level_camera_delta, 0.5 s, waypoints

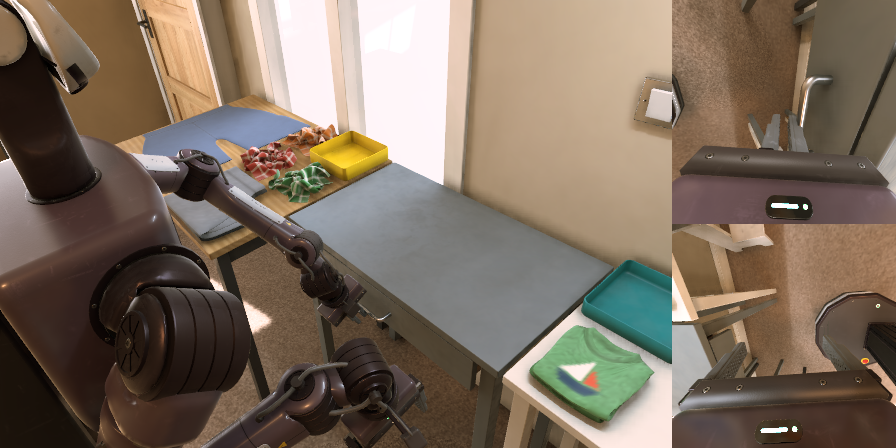R 21 731 426, 19 97 15, -76 24 -60, 110. L -33 906 838, 36 89 28, 70 -46 54, 11. Base. Camera 1613, -6 59 80, 100 10 0

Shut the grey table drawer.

R500500500500500500500 L505498503500501500501 B500500500
